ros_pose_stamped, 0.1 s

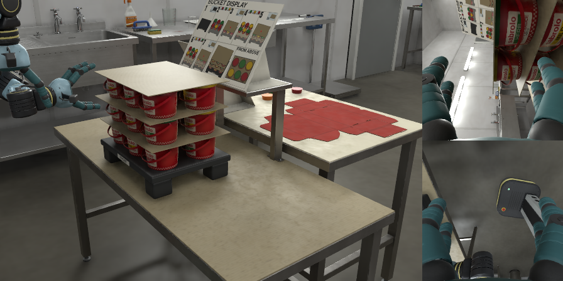R 345 -317 389, -1 0 -100, -98 -18 0, 112, tips 18 -66 131, 19 66 132, -19 66 131, -19 -66 131. L 527 15 333, 85 53 2, 1 1 -100, 111, tips 19 64 132, 19 -63 132, -19 -63 132, -19 63 132. Base. Camera 452 -1355 675, 30 88 -37, 95 -32 -1
right_pose: {position: {x: 0.3451, y: -0.3171, z: 0.3892}, orientation: {x: 0.767, y: -0.642, z: -0.004, w: 0.000}}
right_gripper: {position: 0.1117}
right_thumb: {thumb_x: 0.0184, thumb_y: -0.0657, thumb_z: 0.1313}
right_index: {index_x: 0.0186, index_y: 0.0656, index_z: 0.1316}
right_middle: {middle_x: -0.0186, middle_y: 0.0661, middle_z: 0.1309}
right_ring: {ring_x: -0.0186, ring_y: -0.0658, ring_z: 0.1313}
left_pose: {position: {x: 0.5266, y: 0.0152, z: 0.3330}, orientation: {x: -0.613, y: 0.341, z: -0.347, w: 0.622}}
left_gripper: {position: 0.1110}
left_thumb: {thumb_x: 0.0189, thumb_y: 0.0640, thumb_z: 0.1315}
left_index: {index_x: 0.0186, index_y: -0.0632, index_z: 0.1318}
left_middle: {middle_x: -0.0186, middle_y: -0.0633, middle_z: 0.1317}
left_ring: {ring_x: -0.0186, ring_y: 0.0635, ring_z: 0.1317}
base: {forward: 0.0000, left: 0.0000, turn_left: 0.000}

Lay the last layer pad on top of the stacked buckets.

right_pose: {position: {x: 0.3452, y: -0.3173, z: 0.3892}, orientation: {x: 0.766, y: -0.642, z: -0.002, w: 0.001}}
right_thumb: {thumb_x: 0.0190, thumb_y: -0.0650, thumb_z: 0.1319}
right_index: {index_x: 0.0186, index_y: 0.0660, index_z: 0.1314}
right_middle: {middle_x: -0.0186, middle_y: 0.0653, middle_z: 0.1314}
right_ring: {ring_x: -0.0186, ring_y: -0.0655, ring_z: 0.1314}
left_pose: {position: {x: 0.4945, y: 0.0689, z: 0.3317}, orientation: {x: -0.636, y: 0.278, z: -0.288, w: 0.660}}
left_gripper: {position: 0.1117}
left_thumb: {thumb_x: 0.0189, thumb_y: 0.0665, thumb_z: 0.1309}
left_index: {index_x: 0.0186, index_y: -0.0657, index_z: 0.1315}
left_middle: {middle_x: -0.0186, middle_y: -0.0659, middle_z: 0.1313}
left_ring: {ring_x: -0.0186, ring_y: 0.0661, ring_z: 0.1313}
base: {forward: -0.0001, left: 0.0000, turn_left: 0.000}
